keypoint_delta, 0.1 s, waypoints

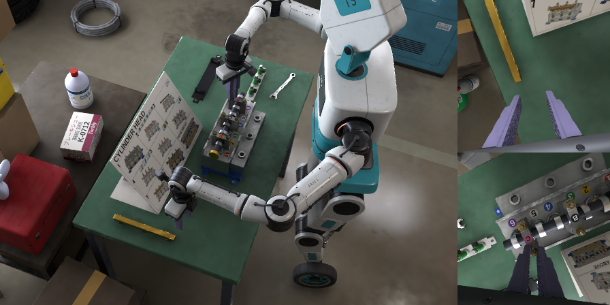R 76 1537 1293, -1 100 0, -80 -1 -61, 12. L -81 1596 802, 1 100 0, 50 -1 86, 45. Base. Camera 2517, 3 83 56, 100 -4 0

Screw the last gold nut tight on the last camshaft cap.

R499500499496500485508500519 L499500500501499499500499500 B500500500
